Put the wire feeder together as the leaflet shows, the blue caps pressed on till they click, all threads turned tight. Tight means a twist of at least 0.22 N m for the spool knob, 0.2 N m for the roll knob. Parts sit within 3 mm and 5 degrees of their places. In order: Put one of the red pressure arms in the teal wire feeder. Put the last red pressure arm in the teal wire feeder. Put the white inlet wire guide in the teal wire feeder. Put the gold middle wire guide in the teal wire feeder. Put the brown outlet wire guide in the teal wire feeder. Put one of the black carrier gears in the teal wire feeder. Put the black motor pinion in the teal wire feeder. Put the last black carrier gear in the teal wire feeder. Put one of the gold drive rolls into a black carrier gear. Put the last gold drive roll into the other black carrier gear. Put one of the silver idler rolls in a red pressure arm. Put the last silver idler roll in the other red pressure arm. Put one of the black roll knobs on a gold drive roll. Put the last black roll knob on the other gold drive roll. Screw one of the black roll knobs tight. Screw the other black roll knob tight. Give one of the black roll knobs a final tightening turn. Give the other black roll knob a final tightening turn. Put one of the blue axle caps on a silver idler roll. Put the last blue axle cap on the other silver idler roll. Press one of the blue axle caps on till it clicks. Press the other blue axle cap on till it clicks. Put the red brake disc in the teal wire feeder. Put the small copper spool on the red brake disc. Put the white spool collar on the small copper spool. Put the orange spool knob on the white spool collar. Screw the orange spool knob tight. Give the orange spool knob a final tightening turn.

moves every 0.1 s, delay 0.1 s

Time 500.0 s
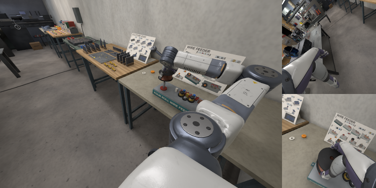C540 R537586405485594530570488571084t515500624i520602624m503595625r487592622l473592608e595550325 L347484224500600500581500441096t515512623i521394624m504394625r487393622l472396602e402495167 E445540

hold
hold
Rt503564489i498457501m503469495
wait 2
R500498497501500500500
R499500496504500500500
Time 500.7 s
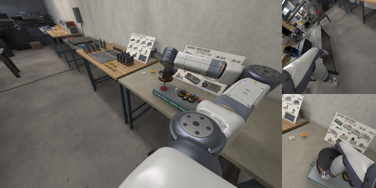C540 R537586405485594530570488571084t515500624i520602624m503595625r487592622l473592608e595550325 L347484224500600500581500441096t515512623i521394624m504394625r487393622l472396602e402495167 E445540

R499502495505500500500
R499502497504500500500
R499502498
R500502498
